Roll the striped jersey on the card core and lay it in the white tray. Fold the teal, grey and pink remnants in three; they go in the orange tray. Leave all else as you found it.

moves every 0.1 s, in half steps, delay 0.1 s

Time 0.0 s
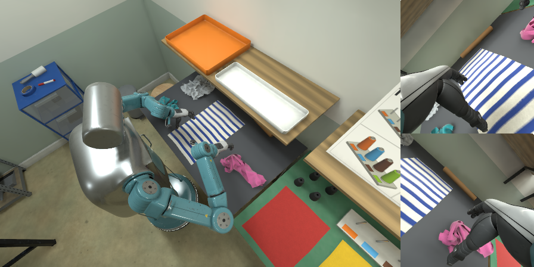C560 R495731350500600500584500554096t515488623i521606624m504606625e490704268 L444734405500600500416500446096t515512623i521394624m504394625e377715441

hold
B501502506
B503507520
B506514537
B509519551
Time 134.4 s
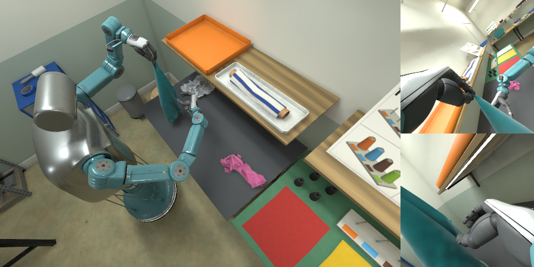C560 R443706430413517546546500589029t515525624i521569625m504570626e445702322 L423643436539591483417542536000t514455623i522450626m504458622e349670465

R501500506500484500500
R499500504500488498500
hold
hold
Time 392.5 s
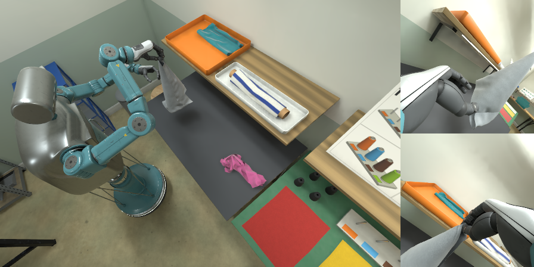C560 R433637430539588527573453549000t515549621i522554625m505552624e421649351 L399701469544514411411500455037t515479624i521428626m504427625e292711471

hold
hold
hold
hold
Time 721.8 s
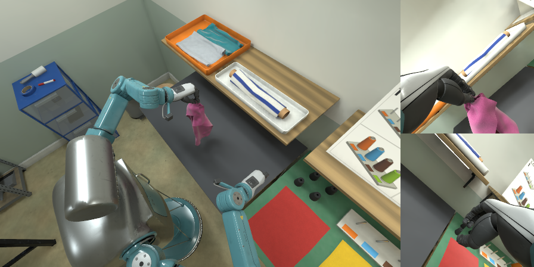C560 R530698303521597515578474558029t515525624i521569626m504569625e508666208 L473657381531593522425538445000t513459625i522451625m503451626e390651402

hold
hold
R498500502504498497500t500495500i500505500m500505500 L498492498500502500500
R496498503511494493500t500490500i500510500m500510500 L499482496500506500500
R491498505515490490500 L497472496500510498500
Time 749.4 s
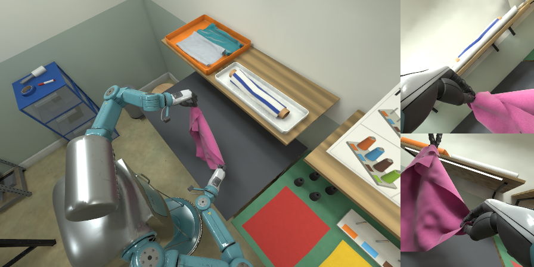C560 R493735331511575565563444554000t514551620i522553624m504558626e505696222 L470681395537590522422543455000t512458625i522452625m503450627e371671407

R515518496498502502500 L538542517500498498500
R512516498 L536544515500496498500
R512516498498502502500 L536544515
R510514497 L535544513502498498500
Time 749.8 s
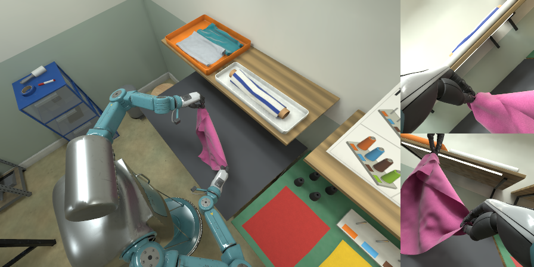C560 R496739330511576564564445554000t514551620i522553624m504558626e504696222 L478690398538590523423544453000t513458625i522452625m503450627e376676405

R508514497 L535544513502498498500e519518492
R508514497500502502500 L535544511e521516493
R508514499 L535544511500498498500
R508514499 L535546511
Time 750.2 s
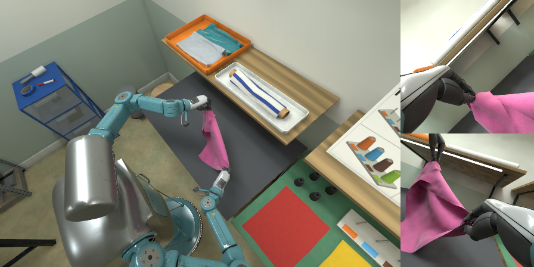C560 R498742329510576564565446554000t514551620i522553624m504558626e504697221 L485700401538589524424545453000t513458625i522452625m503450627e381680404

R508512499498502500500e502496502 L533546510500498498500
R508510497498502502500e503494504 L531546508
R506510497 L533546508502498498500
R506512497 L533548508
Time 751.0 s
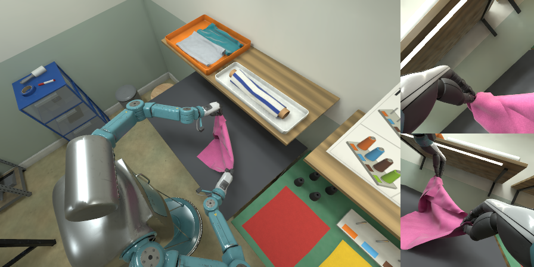C560 R501747329510578562567448553000t514551620i522553624m504558626e504697222 L500719406539589526426546451000t513458625i522452625m503450627e392690397

R502508498500502502500 L531548508500496500500e529514482
R500508498 L531546510500496500500
R500508498 L531548508498496502500
R500508498498502500500 L531546508
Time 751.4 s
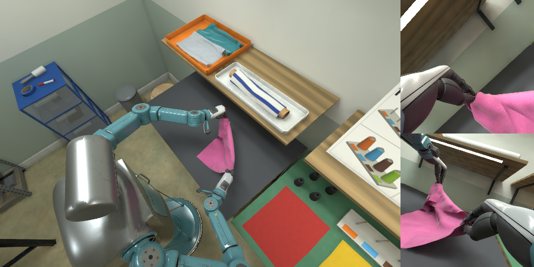C560 R501749328510578562568449553000t514551620i522553624m504558626e503698222 L506730407537589526427545450000t513458625i522452625m503450627e398693393

R500506498 L529548508498498502500
R500506498500502502500 L529548508499496504500
R502506498500502502500 L527544508
R502504498 L525538507500498502500
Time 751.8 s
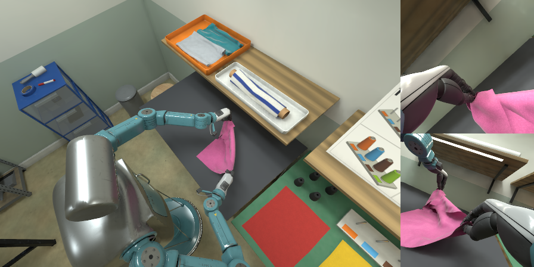C560 R501750328510578561569450552000t514551620i522553624m504558626e503699222 L512740409535590526427543447000t513458625i522452625m503450627e406697386

R500502500500502500500 L517530506498498500500
R500502500 L512522504498498500500
L506512501
hold
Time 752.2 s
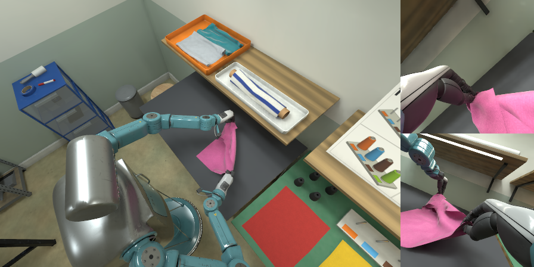C560 R501751328511578561569450552000t514551620i522553624m504558626e503699222 L516746411534591525427542446000t513458625i522452625m503450627e410698383

hold
L500500500
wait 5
L502504502500500502500t507464482i496522489m502514492
L504510503t505478490i498511494m501506495
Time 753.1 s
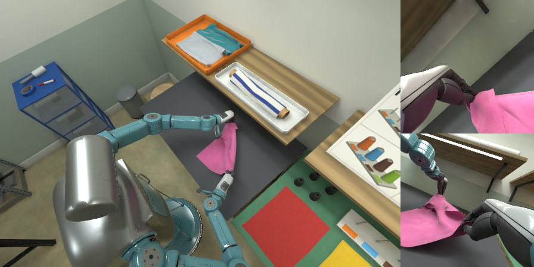C560 R502751328511578561569450552000t514551620i522553624m504558626e503699222 L516746411533591525427542446000t513458625i522451625m503450627e410698382

L506512503497500504500t503499497i499493500m501494498
L504512503t502499499i499498500m501499498
L506508503497500504500t502506500i499493500m501495499
L506506503497500506500t503513501i498489500m501490500
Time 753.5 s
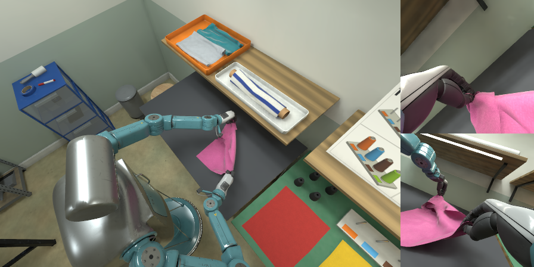C560 R502751328511578561569450552000t514551620i522553624m504558626e503699222 L517749411531592523426539445000t514459624i522446626m504446625e413697380

L505498505495498505500t502520500i498481498m501483499
L504494503495498505500t501517500i499483500m500484500
L504492503497500504500t499510500i500490500m500490500
L502492502i501497501m499496501
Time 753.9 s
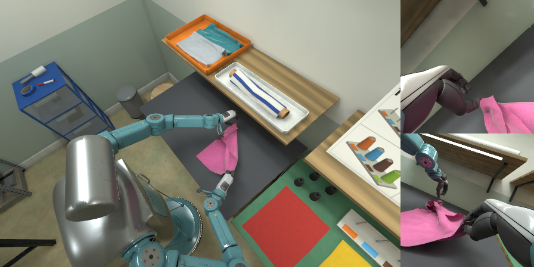C560 R502751328511578561569450552000t514551620i522553624m504558626e503699222 L518748412528594521425535444035t516478624i520428625m505428625e415695379

L502494500500500502500
L500498500
hold
hold
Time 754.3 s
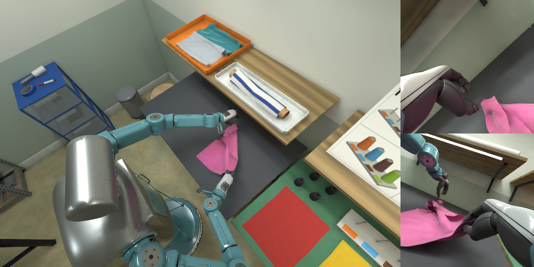C560 R502751328511578561569450552000t514551620i522553624m504558626e503699222 L518748412527594521425534444037t515479624i521427625m504427625e416695379

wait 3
L496482497500500498500t500501500i500498500m500498500
L493466495501500496500e480488526
L483454490503500496500
L472454480503500496500
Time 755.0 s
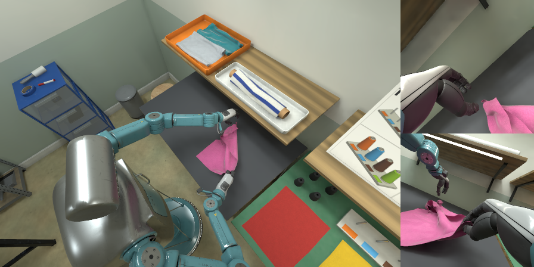C560 R502751328511578561569450552000t514551620i522553624m504558626e503699222 L517743411529593521425536444039t515480624i521426625m504425626e412693384

L456456466500498498500
L442464454498498502500
L427472442497498504500e447502535
L422480435497496504500e450502530
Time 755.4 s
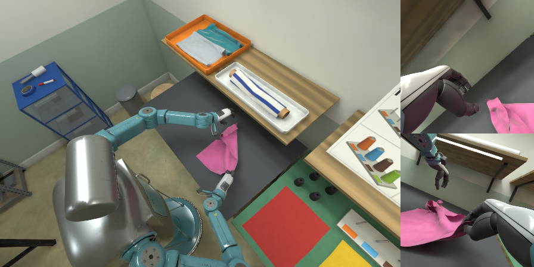C560 R502751328511578561569450552000t514551620i522553624m504558626e503699222 L507734403529593522426536443040t515480624i521425625m504425626e400693392

L424490433495496507500
L428502436492496511500
L430512438490496513500
L430522438490496513500e477512503
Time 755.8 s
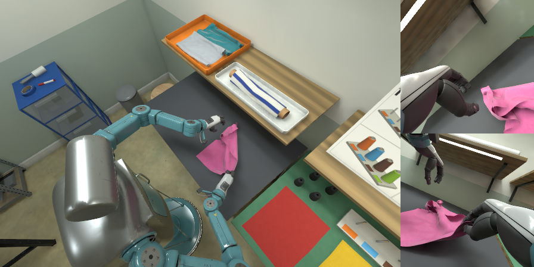C560 R502751328511578561569450552000t514551620i522553624m504558626e503699222 L491732389524595519426531440040t515480624i521425625m504425626e393696394

L432530438490496513500e482514500
L436538439488496515500e486520496
L439542441488496515500e489524492
L443546444490496515500e489526488
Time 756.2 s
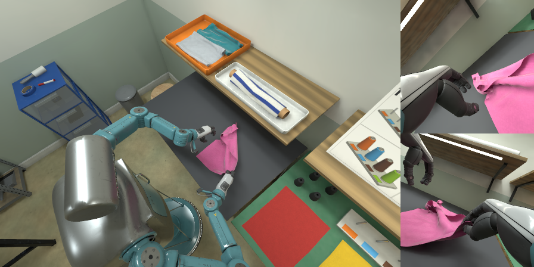C560 R501751328511578561569450552000t514551620i522553624m504558626e503699222 L477739375516598512426520436040t515480624i521425625m504425626e389700394

L446550448490496513500e488528486
L450556451490498511500e488530486
L457560458493498509500e488530484
L464560465493498509500
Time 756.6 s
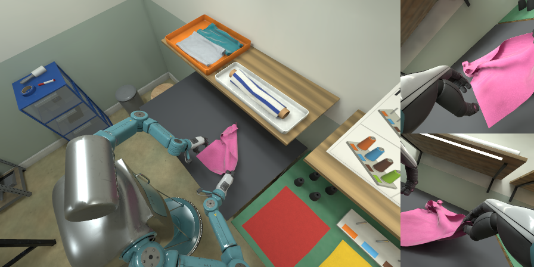C560 R501751328511578561569450552000t514551620i522553624m504558626e503699222 L465750364507600506426509433040t515480624i521425625m504425626e386706391

L473550472495498507500
L482540481497500506500
L491522491
hold
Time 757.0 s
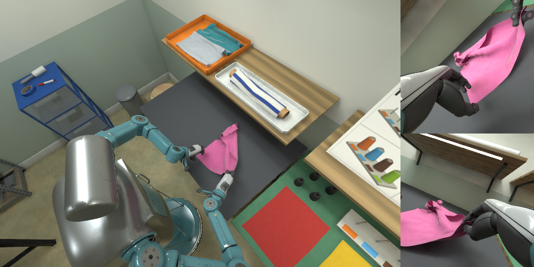C560 R502751328511578561569450552000t514551620i522553624m504558626e503699222 L460760359503600503426504432040t515480624i521425625m504425626e384710388

L500498498498500500500
hold
hold
hold
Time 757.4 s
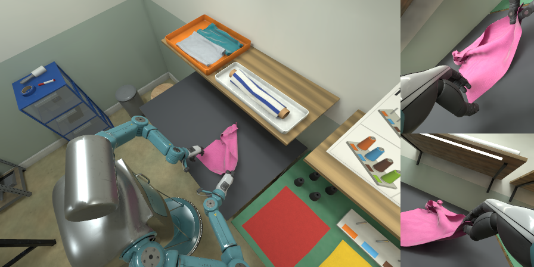C560 R502751328511578561569450552000t514551620i522553624m504558626e503699222 L460760358503600502426503432040t515480624i521425625m504425626e384710388

L502504500500494500500
L502510500500490500500
L502512498500488500500
L502510498502486500500
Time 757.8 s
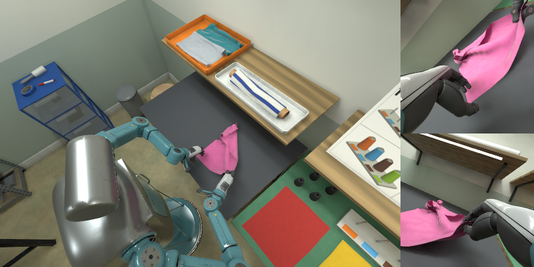C560 R502751328511578561569450552000t514551620i522553624m504558626e503699222 L461761358503600502430503428040t515480624i521425625m504425626e385711387

L502510498500486500500
L502510498500488500500
hold
hold
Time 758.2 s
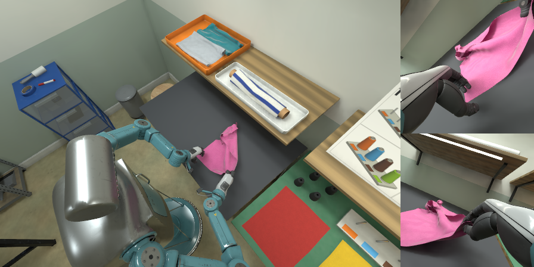C560 R502751328511578561569450552000t514551620i522553624m504558626e503699222 L461763358502600502437503423040t515480624i521425625m504425626e387713384

hold
L500502500
L500504500
L500506500500498500500
L500506500
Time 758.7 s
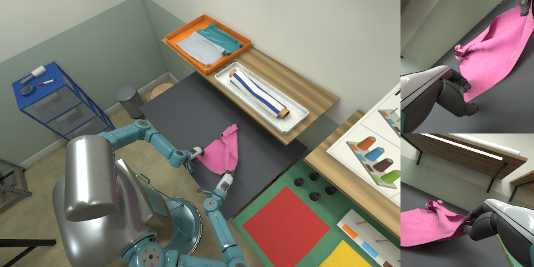C560 R502751328511578561569450552000t514551620i522553624m504558626e503699222 L461764358502600503437504423040t515480624i521425625m504425626e387714384

L498506500
hold
L500504500
L500506500
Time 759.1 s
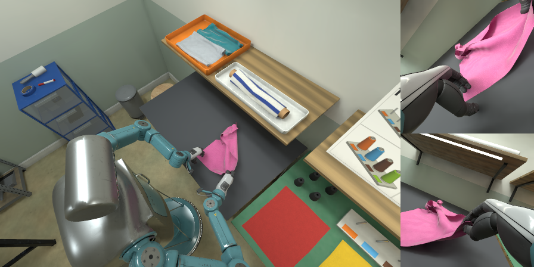C560 R502751328511578561569450552000t514551620i522553624m504558626e503699222 L461765358503600503437504422040t514480624i521425625m504425626e387714384

L500506500
L500500500t501501500
hold
hold
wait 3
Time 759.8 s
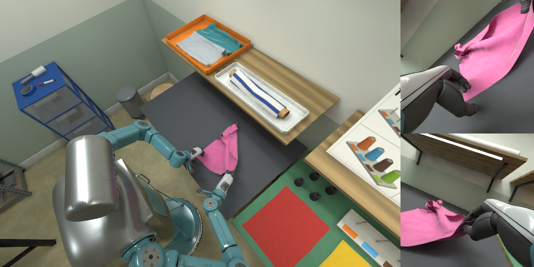C560 R502751328511578561569450552000t514551620i522553624m504558626e503699222 L461765358502600502437503422040t515481624i521425625m504425626e387714384

hold
hold
L500502500
L500504500
hold
L500506500
hold
hold
Lt501500501
hold
hold
Lt501500500
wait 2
R498494500
R494486499
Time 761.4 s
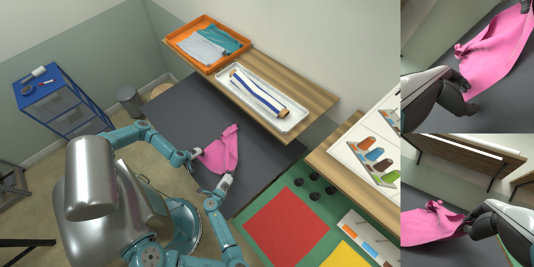C560 R501751328511578561569450552000t514551620i522553624m504558626e503699222 L461765358502600502437503422040t515481624i521425625m504425626e387714384

R492478499498500502500
R488474498 L498504500
R484470498 Lt502500500
R482466498498500502500
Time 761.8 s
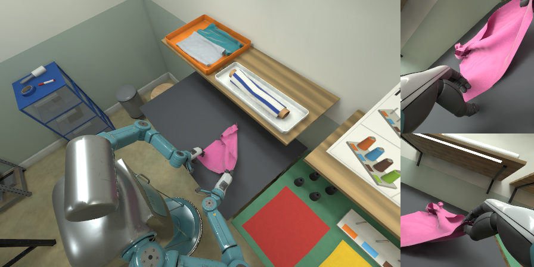C560 R499746327510579561570451552000t514551620i522553624m504558626e504697221 L461765358502600502437503422040t515481624i521425625m504425626e387714384

R480466497497500504500 L500506502
R480466499e507486505
R480468501498502502500e509486509
R478470501497500504500 L500504500
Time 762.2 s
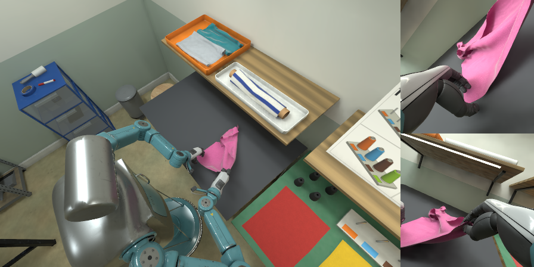C560 R495738327509580560570452553000t514551620i522553624m504558626e505694222 L461765358502600502437503422041t515481624i521425625m504425626e387714384

R476472501497500504500
R475470503
R473470504497500504500
R473472504
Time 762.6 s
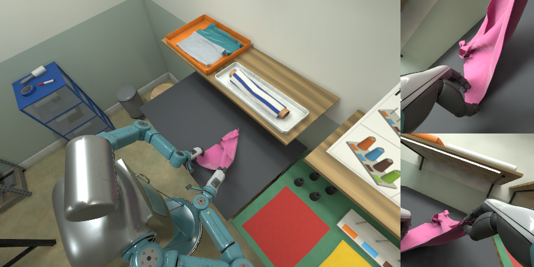C560 R490732327508581558571455553000t514551620i522553624m504558626e506693224 L461765358502600502437503422041t515481624i521425625m504425626e387714384

R475476505497500504500
R477480505
R481482506498500502500 Lt501499501
R485488504e506494519
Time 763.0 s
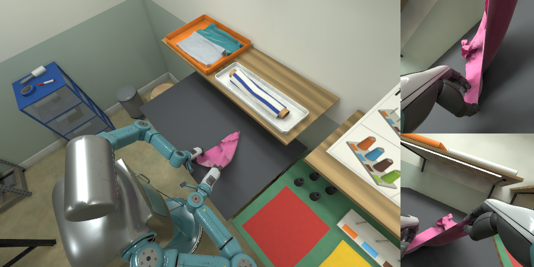C560 R484727328506582557572457554000t514551620i522553624m504558626e506693228 L461765358502600502437503422041t515481624i521425625m504425626e387714384

R492494503
L500506500
Lt501500500
hold
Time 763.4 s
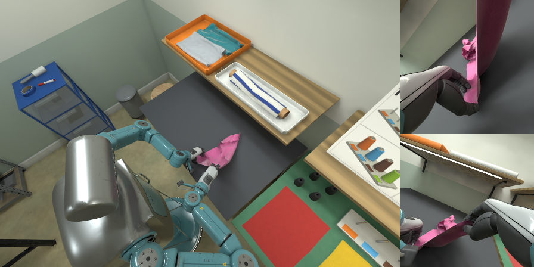C560 R483726328506582557572458554000t514551620i522553624m504558626e507693229 L461765358502600502437503422040t515481624i521425625m504425626e387714384

L500504500
Lt501500499
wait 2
L500504500
hold
L500500500
L500498500
L500494500
L498488500500502502500t500500501
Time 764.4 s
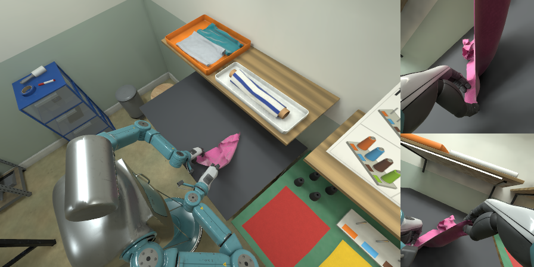C560 R483726328506582557572458554000t514551620i522553624m504558626e507693229 L461764358502600502437503422040t516481624i521425625m504425626e387714384

L496486499
L495490495498500502500t499500500
L493494491497500504500
L489498488497500504500
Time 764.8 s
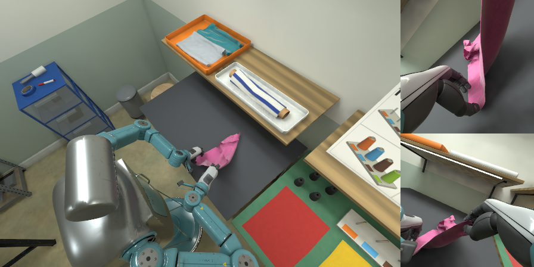C560 R483726328506582557572458554000t514551620i522553624m504558626e507692229 L460762357500600501436501423040t515481624i521425625m504425626e387714384

L490500487498500502500
L491500489498500502500
L493500491498500502500
L497500496
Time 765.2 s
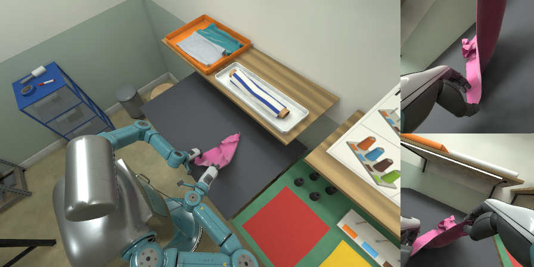C560 R483726328506582557572458554000t514551620i522553624m504558626e507692229 L458762355499600500436499423040t515481624i521425625m504425626e387714384

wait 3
L500500500
L498500498
L497500496500498500500
L495502493
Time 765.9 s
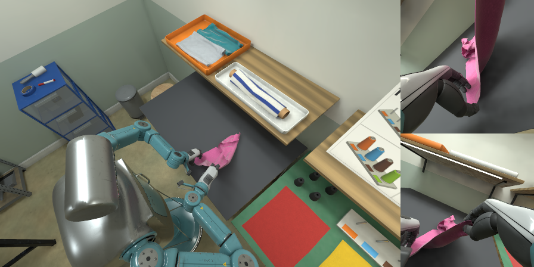C560 R483726328506582557572458554000t514551620i522553624m504558626e507692229 L457762354499600499437499422040t515481624i521425625m504425626e387715383

L495502493500498500500
L493502493500496500500
L493500491
L495500491500498500500
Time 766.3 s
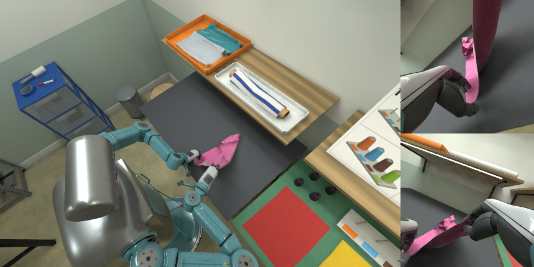C560 R483726328506582557572458554000t514551620i522553624m504558626e507693229 L456762352499600499439499421040t515481624i521425625m504425626e387716382

L497500494
L496502497
hold
hold
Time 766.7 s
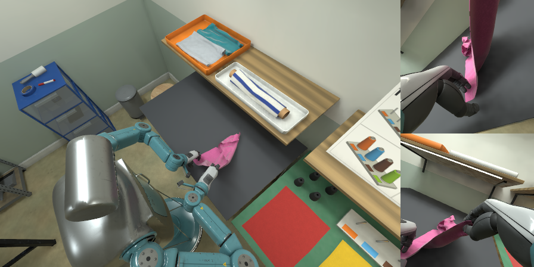C560 R483726328506582557572458554000t514551620i522553624m504558626e507693229 L455763352499600499439499421040t515481624i521425625m504425626e386716382

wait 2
L502502500
L502504500
L500506500
L500506500
L500504500498498500500
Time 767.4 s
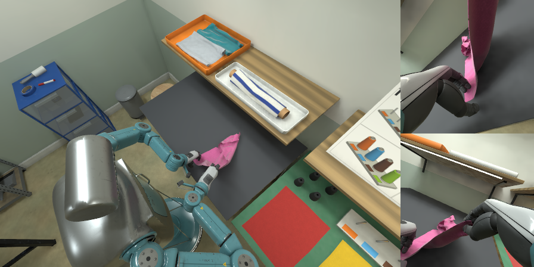C560 R483726328506582557572458554000t514551620i522553624m504558626e507693229 L456763352499600499439499421040t515481624i521425625m504425626e386716382

L500504500
L500506500
L500506500
L500504500
